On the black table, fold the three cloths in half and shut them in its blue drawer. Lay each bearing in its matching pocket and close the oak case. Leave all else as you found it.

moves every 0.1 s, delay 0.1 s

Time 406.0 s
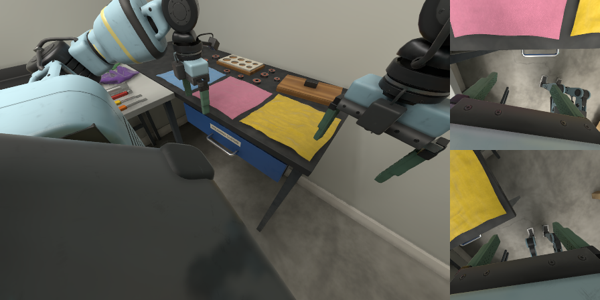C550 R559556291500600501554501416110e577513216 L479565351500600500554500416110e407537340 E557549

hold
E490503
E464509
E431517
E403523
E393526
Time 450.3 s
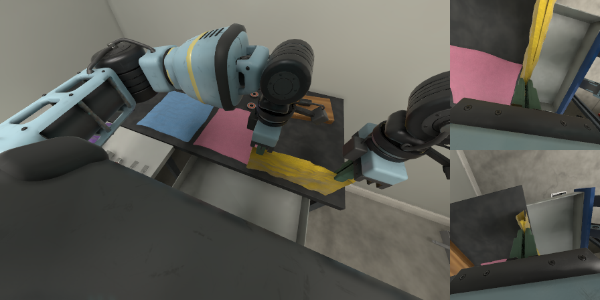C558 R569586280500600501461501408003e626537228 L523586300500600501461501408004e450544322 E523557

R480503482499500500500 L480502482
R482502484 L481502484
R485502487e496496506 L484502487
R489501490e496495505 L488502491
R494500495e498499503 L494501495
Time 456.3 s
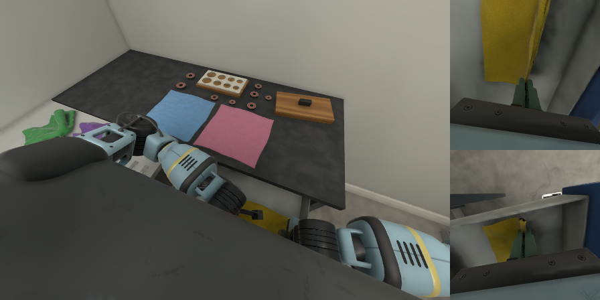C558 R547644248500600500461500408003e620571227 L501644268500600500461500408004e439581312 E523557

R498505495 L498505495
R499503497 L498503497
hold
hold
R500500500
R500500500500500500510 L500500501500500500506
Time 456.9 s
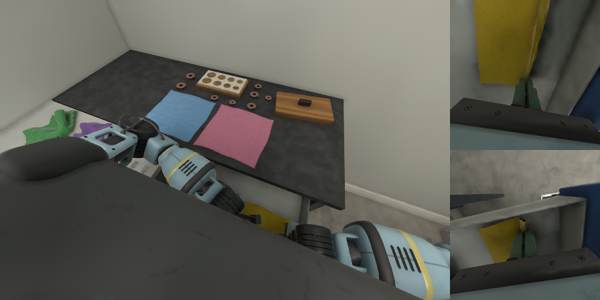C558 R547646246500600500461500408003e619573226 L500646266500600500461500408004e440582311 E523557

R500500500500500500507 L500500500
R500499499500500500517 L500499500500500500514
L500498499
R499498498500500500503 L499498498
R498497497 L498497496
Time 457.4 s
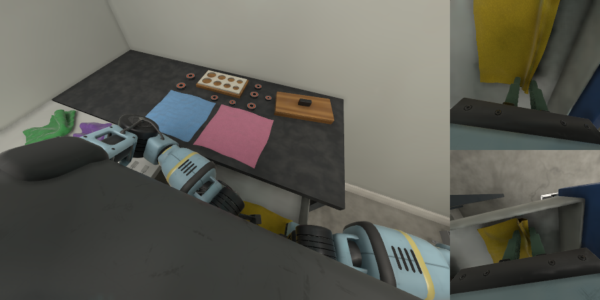C558 R547646246500600500461500408021e619573226 L500646266500600500461500408021e439582311 E523557

R498496495 L498496494
R497493492 L497493492
R497491491 L496491492
R497490493 L496490493
R497488495500500500505 L498488495500500500506
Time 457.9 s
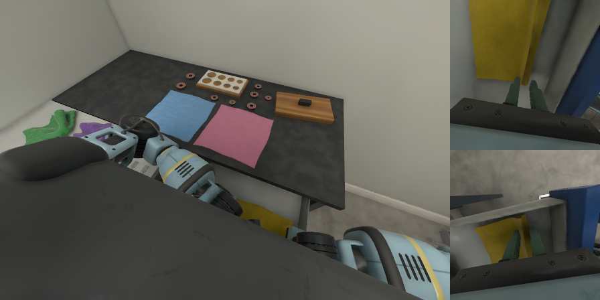C558 R545643242499600500461500408021e619573226 L499642262500600500461500408021e440583311 E523557

R498485500 L498485499
R498483504500500500509 L498483505500500500510
R498481509 L498481510
R497478512500500500504 L497479512500500500514
R497478514e497486515 L497478514
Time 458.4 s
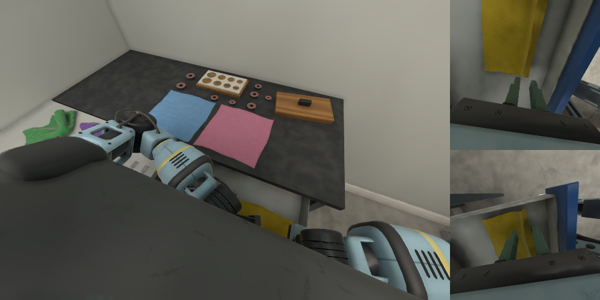C558 R544633244499600500461500408034e619570228 L497633264500600500461500408021e439579313 E523557

R496478516499500500504 L496478516500500500514
R495478520 L495478520
R495477523500500499504 L495477523500500500504
R494476524 L495477524
R494477525500500500504 L494477525500500501504e484476507
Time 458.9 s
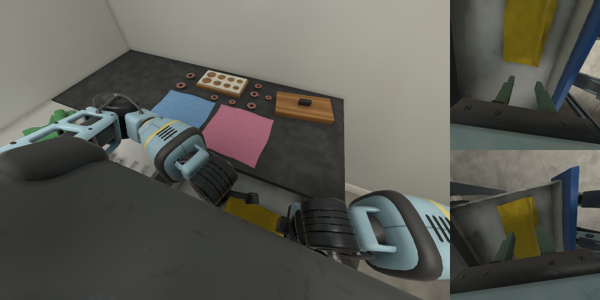C558 R541620254500600500461500408042e617562237 L495620274501600500461500408043e433569318 E523557

R494478525 L494478525
R494478525500500500504 L494479525500500500504
R494480523 L494481523
R495483520500500500504 L495483521501500500504
R496486516 L496486517
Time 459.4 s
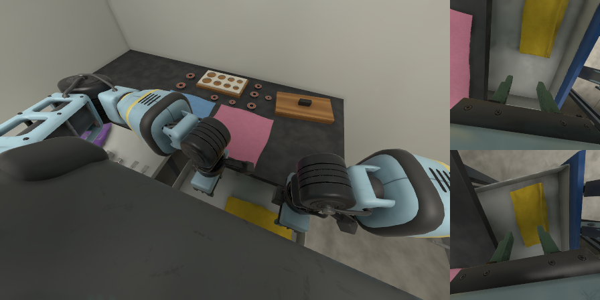C558 R538609267500600500461500408054e613555245 L492609287500600500461500408055e423558320 E523557

R497489513 L497489513
R498494508 L498494507
hold
hold
hold
R499499509 L499499510
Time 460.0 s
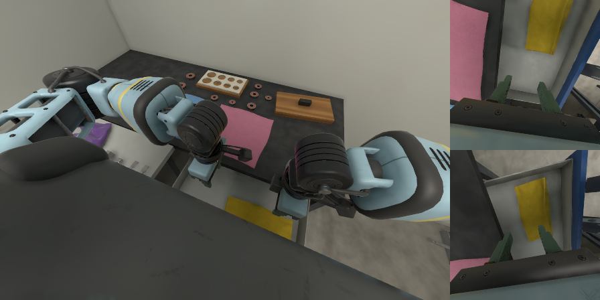C558 R537605272500600500461500408054e610552248 L491605292500600500461500408055e420555320 E523557

R497497520e495494507 L498497520
R495495528 L496496528
R495496532 L496496532
R496496535 L496496534
R496497535 L497497535
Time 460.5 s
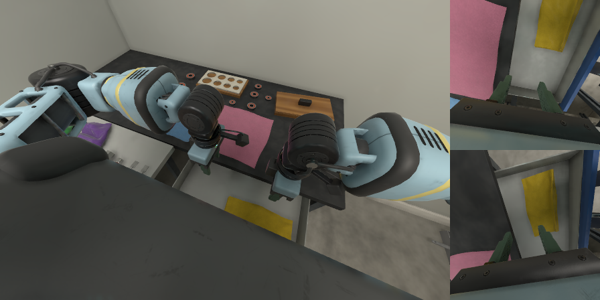C558 R536603283500600499461499408054e606550252 L490603303500600500461500408055e415552320 E523557

R497500534 L497500535
R497502535 L498503536e497494500
R498504536501501500500 L499504538e499497500
R499505538 L499505539501501500500e503498501
R500507538501501500500 L499507539
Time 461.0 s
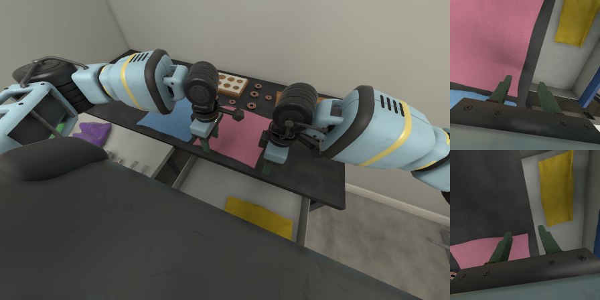C558 R534603302500600499460499408054e598549259 L489603322500600499461500408055e412550319 E523557

R499508538 L500508540
R499508538 L501508540501501500500
R500508536501501500500 L501509537
R500507533 L500508534500501500500
R500507529500501500500 L500507530
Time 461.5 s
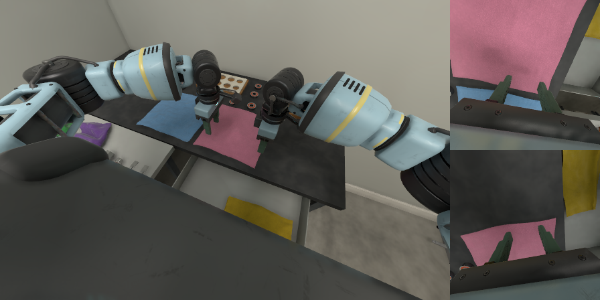C558 R534607323500600500459500409054e586550265 L489607344500600500459500409055e415551320 E523557

R500506524 L500505526
R500504518501501500500 L501504520501501500500
R500502510 L500502511
hold
hold
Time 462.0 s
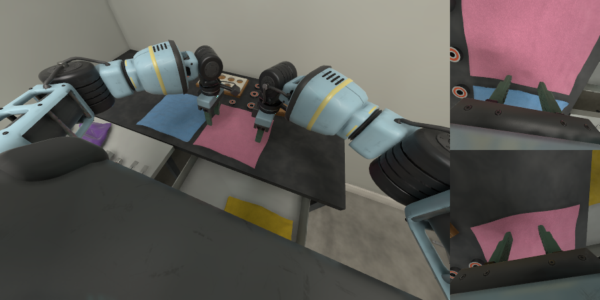C558 R534610334500600500458500409054e576550269 L489609356500600500457500410055e420552321 E523557

hold
R500505500 L501505499
R501510499 L502510499
R501512499 L502513499
R501512499 L501512500
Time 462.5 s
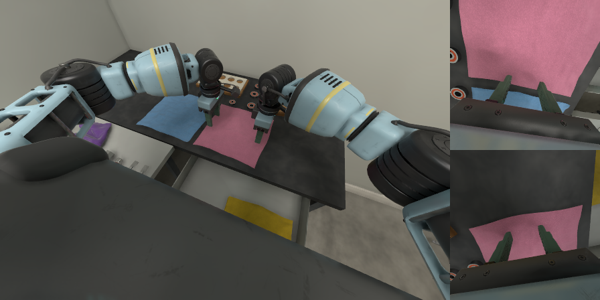C558 R534612334500600500458500409054e576552269 L489612356500600500457500409055e420553321 E523557

R500511499 L501511500
R500510499 L500509500
R500507500 L500507500
R500505500 L500505500
R500503500 L500505500e500498500
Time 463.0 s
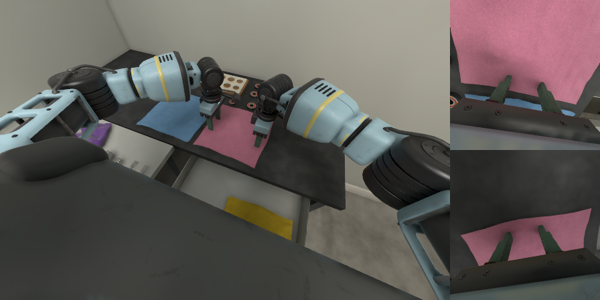C558 R535617334500600500458500409054e575554269 L489617356500600500457500410055e421555320 E523557

hold
hold
hold
hold
R500503501499500500492 L500505500501500500490
L500505500501499500490
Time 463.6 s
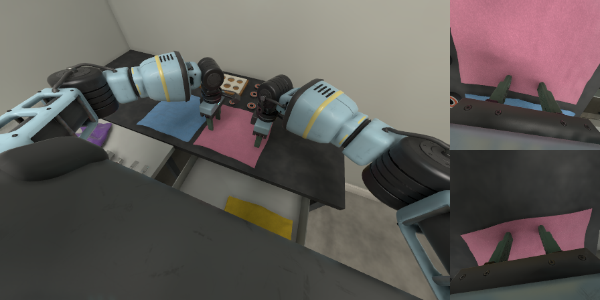C558 R535618334500600500458500409054e575555269 L490617356500600500457500410055e422555321 E523557

L500505501500499499500
L500505502500500499500
R500503500500500501493 L500505502500500499494
hold
R500503499
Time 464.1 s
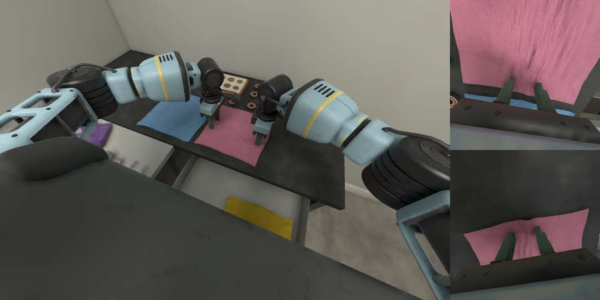C558 R535618334500600501458501409040e575555269 L490617356500600500458500409040e421555321 E523557

R500503499499500500493 L500505501501500500492
hold
R500503500
R500503500499500500492 L500505501500500500493
hold
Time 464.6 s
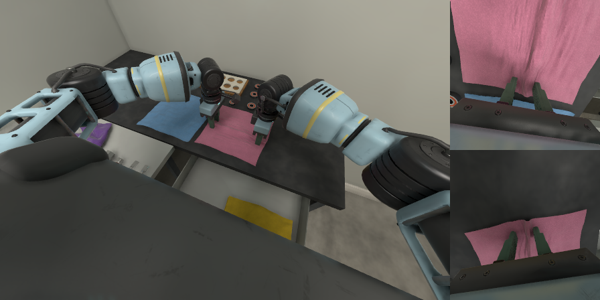C558 R535618334500600501458500409026e576555269 L489617356500600501458501409027e421555321 E523557

hold
R500503500500500500493 L500505501500500499493
hold
hold
R500503500499500500493 L500505501500500500492
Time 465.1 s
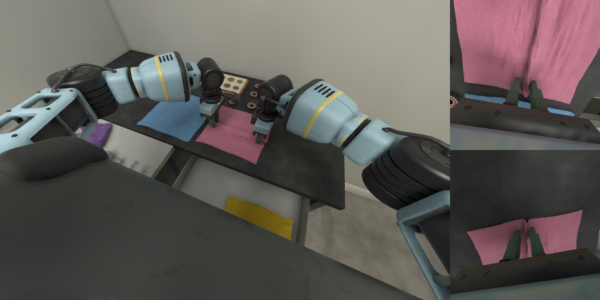C558 R535618334500600501458501409019e576555269 L490617356500600500458501409020e421555321 E523557

hold
hold
R501503501500500500495 L500505501500500500495
hold
hold
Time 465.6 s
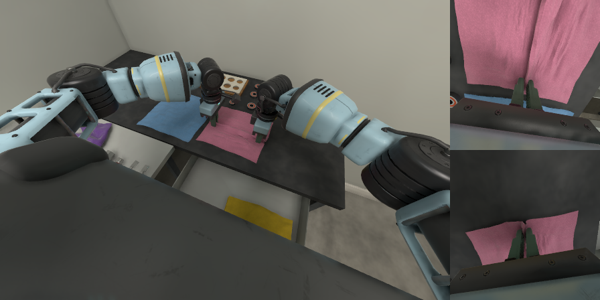C558 R534617334500600500458500409007e575555269 L490617356500600500458500409007e421555321 E523557

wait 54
R502501502 L499502501
R502497503 L499499500
R502493503500500500495 L499495499500500500495
R501490502 L499491498
R501488501 L499488497
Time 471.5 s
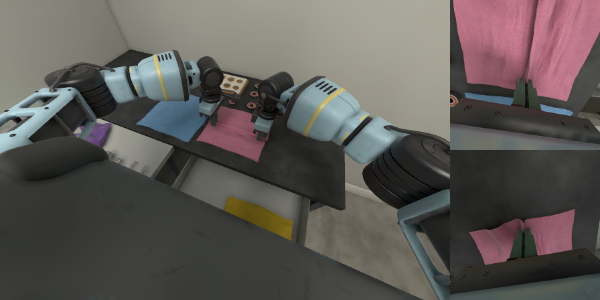C558 R535615334500600500458500409002e575554269 L489615355500600500458500409002e421554320 E523557

R500486500 L499487498
R500485500 L499485499
R500484500 L500484500500499500500
R500482499500499500500 L500482500
R500481499 L500481499
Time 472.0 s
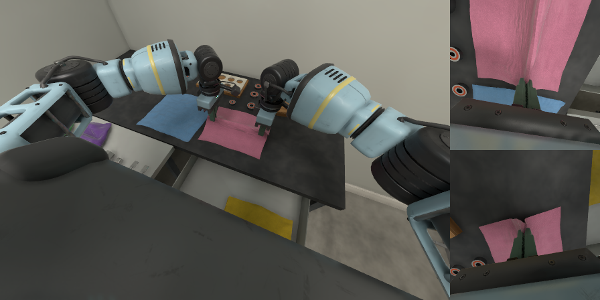C558 R535607334500600500458500409002e576550269 L489607354500600501459501409002e419551321 E523557

R500480499500499500500 L500480499499499500500
R500480499 L500480500
R500481499499499500500 L500480500500499500500
R500481499 L500481499
R499483499500499500500 L499482499500499501500e500489501
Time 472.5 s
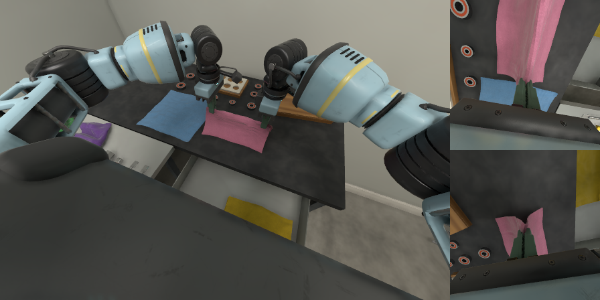C558 R535596334500600500460500408002e577544269 L489596354501600500460500408002e419547321 E523557

R499484499 L499484499e501490501
R500485498 L500486499e499492500
R500487498 L500488498
R498490495 L498489496
R497490491 L497489492
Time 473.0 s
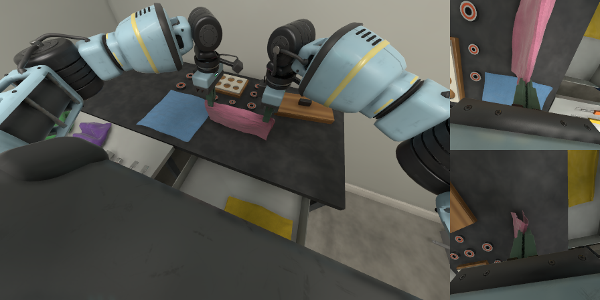C558 R534588333500600500460500408002e578540269 L488588353500600500461500408002e419543322 E523557

R496491486 L496490486
R495491481 L495491481
R494492478 L493492478
R493493476 L492493476
R493495475499499500500 L493495475
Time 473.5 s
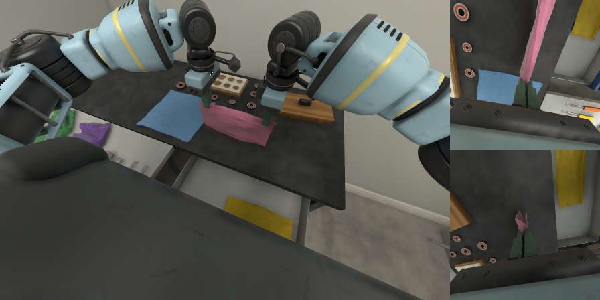C558 R532583323500600501460500408002e583538267 L485583343500600500461500408002e414541320 E523557

R493497475 L493497475
R493499475 L493499475
R493501475 L493501475e486498495
R492503473 L492502473
R492504472 L492503472
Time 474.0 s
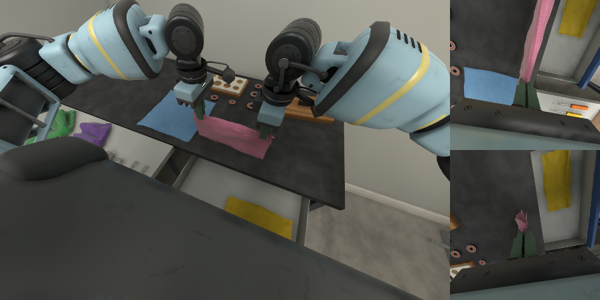C558 R527583310500600500461500408002e589539265 L481583330500600501461500408002e407541318 E523557

R492505471 L491505471
R492504472 L492504472
R493504473 L492504474
R493504476 L493504476499500499500
R494504480 L494503480
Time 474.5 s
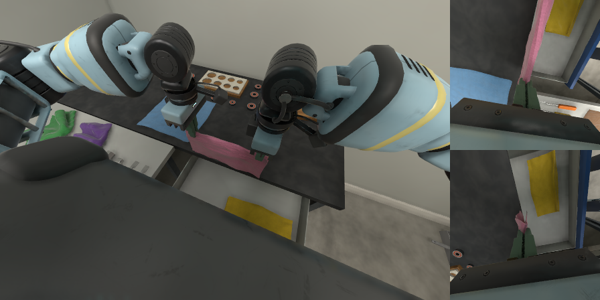C558 R523585295499600500461500408002e593541263 L477585315500600501460500408002e402542316 E523557

R496503485 L496503485
R498502492 L498502491
hold
R500500500
hold
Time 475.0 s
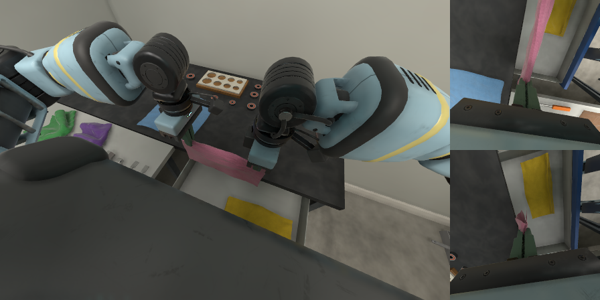C558 R521587289499600500461500408002e593542263 L475586309500600500461500408002e399543315 E523557

hold
hold
hold
hold
hold
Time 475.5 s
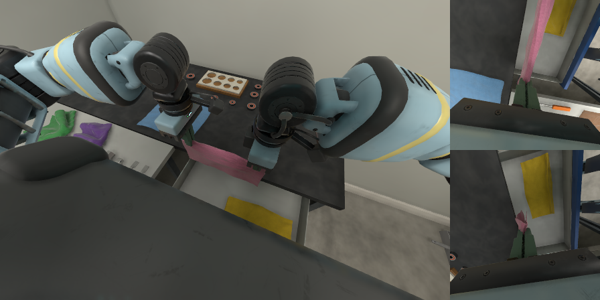C558 R521586289499600500461500408002e593542263 L475586309500600500461500408002e399543315 E523557

hold
hold
hold
hold
hold
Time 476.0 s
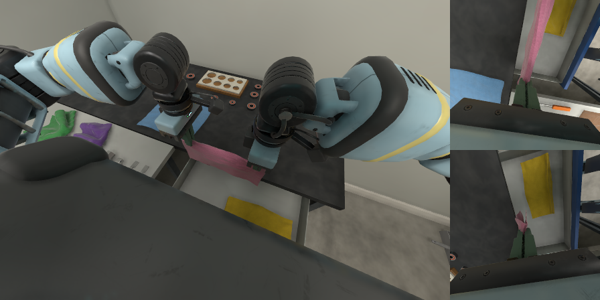C558 R521586289499600500461500408002e593542263 L476586309500600500461500408002e399543315 E523557

hold
R500507500 L500506500
R500514500 L500513501
R501518500 L500519501e498505499
R501521501 L500522501
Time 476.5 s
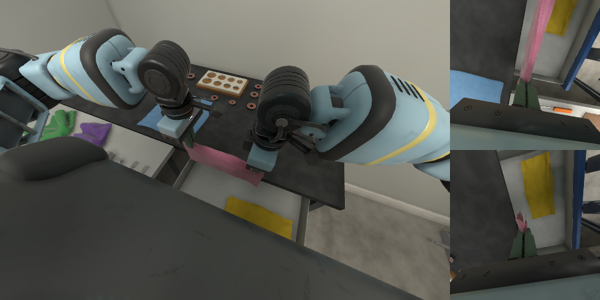C558 R521590289499600500461500408002e593543262 L476590309500600500461500408002e399544315 E523557

R501524501 L501524501
R501526502 L500526501
R501527502e499511499 L500527501
R501528501 L500527501
R501527501 L501526501
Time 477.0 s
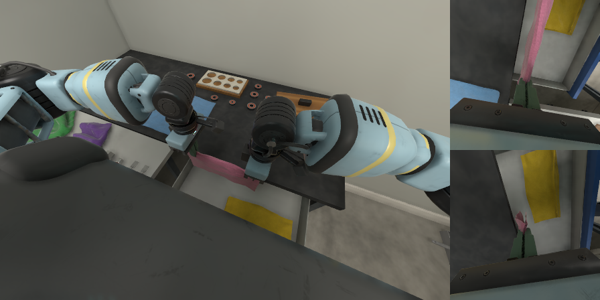C558 R522604290500600500461500408002e594550262 L476604310500600500461500408002e399549314 E523557

R500525501 L501524501
R500522500 L500522500
R500519500 L500520500
R499517498 L499517498
R498514496 L498514496
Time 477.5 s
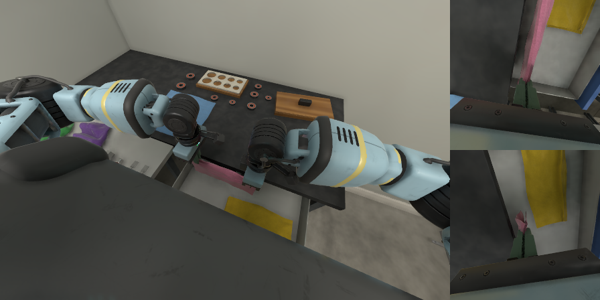C558 R522616290499600500461500408002e593557260 L476616310500600500461500408002e399555313 E523557

R497512492 L497512493e499501499
R496511490 L496511490e498502498
R496511489 L496511488e497505497
R495511488 L495511488
R495512487 L495511488
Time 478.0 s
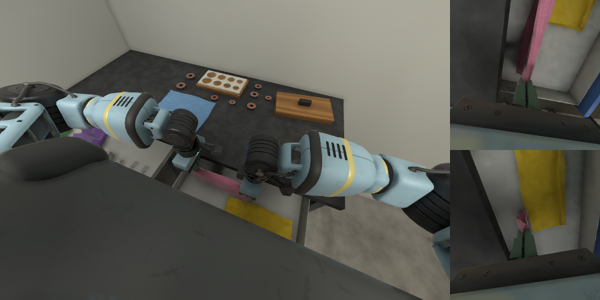C558 R520623286499600500461500408002e593561260 L474623305500600500461500408002e398558312 E523557

R495512488 L495511488
R495512487 L494512487
R495511487 L494511486
R494511486 L494511485
R494511485 L494511486
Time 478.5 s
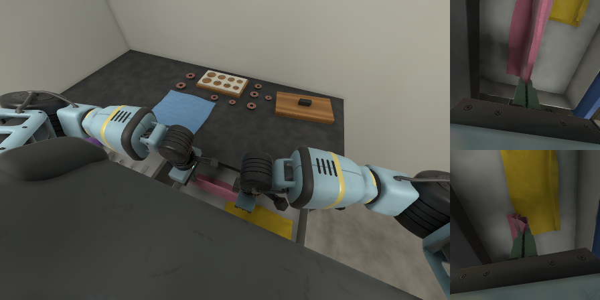C558 R517629279499600500461500408002e591566259 L471629298500600500461500408002e396561309 E523557

R494511486 L494511486
R494511487 L494511486
R495511487 L495511487
R495511488 L495511488
R496511489 L496511489
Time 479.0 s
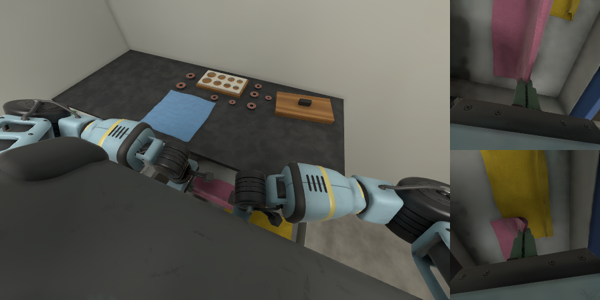C558 R514636271499600500461500408002e590571257 L468636291500600500461500408002e394565307 E523557

R496511489 L496511490
R496511490 L496511490
R496511491 L495511490
R497511491 L496510491
R497510492 L497509492
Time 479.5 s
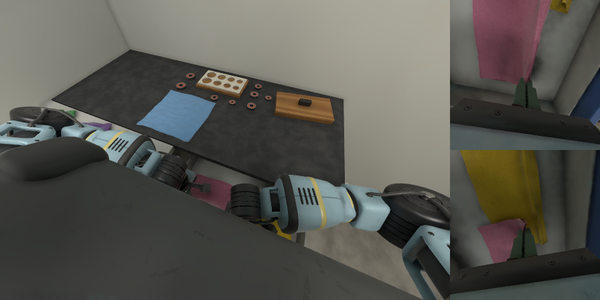C558 R511642266499600500461500408002e588575256 L465642286500600500460500408002e393569305 E523557

R497508493 L497508493
R498506495e496501501 L498506495
R499503497 L499504498
hold
L500500500
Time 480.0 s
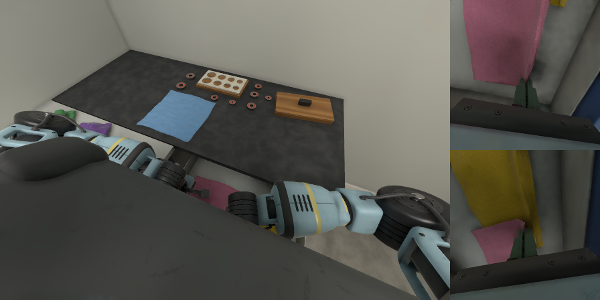C558 R510645263499600500461500408002e586577256 L464645283500600500461500408002e393571303 E523557

R500500500500500499500
hold
hold
R500500498 L499500498e500497502
R499500496 L499499496
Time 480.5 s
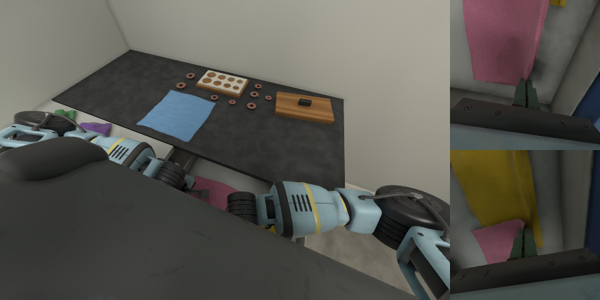C558 R510645263500600500461500408002e586577256 L464645283500600500461500408002e393571303 E523557

R498500494 L498499494
R498500493 L498500493
R498500493 L498500493
R498500493 L498500493
R498499494 L498500494
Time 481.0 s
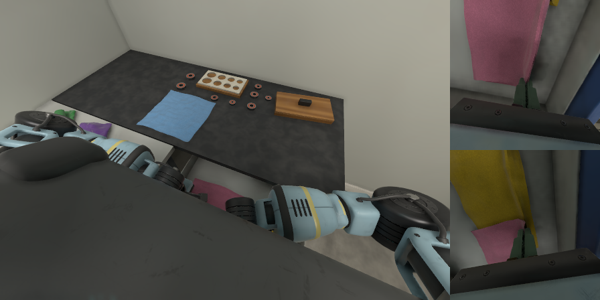C558 R509645260500600500461500408002e585578256 L463645280500600500460500408002e393571303 E523557

R499499496 L498500496
L499500498
hold
R500500500
hold
L500499500
R501496502499500501500 L501495502498500501500
R502491505497500502500 L502491505496500501500
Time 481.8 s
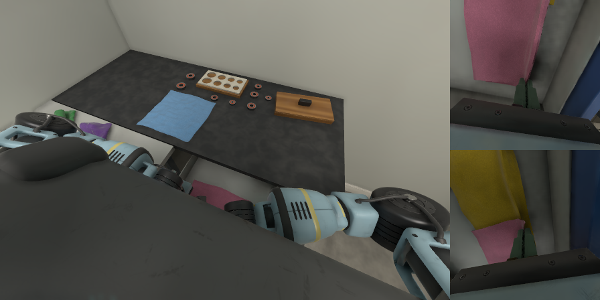C558 R509645258500600500461500408002e585579256 L463645278500600500460500408002e393572303 E523557

R504487508495500502500 L504488508495500502500
R505485509494500502500 L504486509495500502500
R505484509494500502500 L505484509495500503500
R504483509494500502500 L504483509494500503500
R504482507494500503500 L504482508493500503500
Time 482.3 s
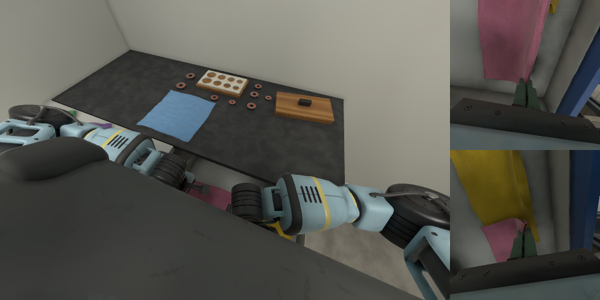C558 R511638262496600491461491408002e589574256 L465638282496600492461491408002e394567306 E523557

R504481505493500503500 L503481506493500503500
R503479504493500502500 L503479504494500503500
R503477503493500502500 L503478503494500503500
R503475502493500503500 L503476502493500503500
R503474501493500503500 L503473502493500503500
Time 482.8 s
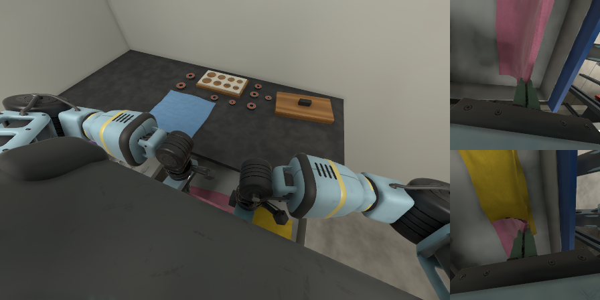C558 R513627265491597479462478410002e592569257 L467627285491598480462478410002e397563309 E523557

R502475501493500503500 L502474501493500503500e506487507
R502476500493500503500 L502477500493500503500
R502482500494500502500 L502483500494500503500
R502488499495500502500 L502488499495500502500
R500494496496500501500 L500494496497500502500
